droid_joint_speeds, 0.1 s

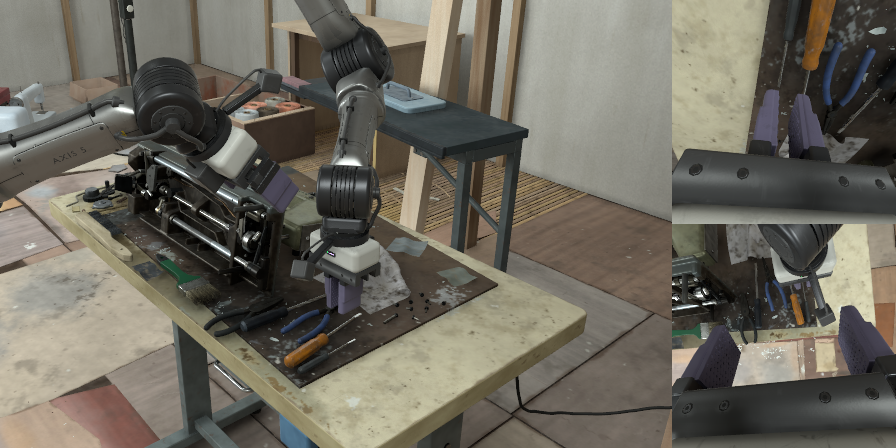R joints 17 17 -50 113 49 -75 146, 347 55 300, -2 67 -74, 100 3 0, 94. L joints 17 30 -57 89 32 -76 -38, 375 180 92, 0 0 -100, -100 -7 0, 14. Torso joints 630. Camera 1044 -419 640, -68 59 -43, 65 76 1

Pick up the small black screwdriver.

[0.00, 0.00, 0.00, 0.00, 0.00, 0.00, 0.00, 0.00, 0.00, -0.27, -0.07, -0.76, -0.07, 0.49, -0.20, 0.85, 0.000]
